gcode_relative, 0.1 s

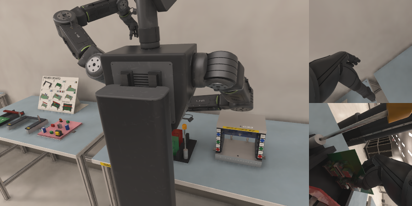R 284 71 956, 0 50 -87, -100 4 2, 14, tips 12 26 105, 18 53 105, 4 53 106, -10 53 102, -23 56 92. L 545 301 1438, 0 0 -100, -100 0 0, 81, tips 13 10 103, 18 -89 104, 3 -89 105, -11 -90 102, -24 -88 86. Base. Camera -557 -259 1559, 84 36 -40, 36 -93 -9

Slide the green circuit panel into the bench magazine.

T1 G91 G1 X0.0 Y0.0 Z0.0 A0.0 B0.0 C0.0 S12.7
T1 M100 (thumb) 0.0 2.5 -0.5
T1 M100 (index) 0.0 -1.4 -0.1
T1 M100 (middle) 0.0 -2.0 -0.5
T1 M100 (ring) 0.0 -1.5 0.0
T1 M100 (little) 0.1 -1.0 0.0
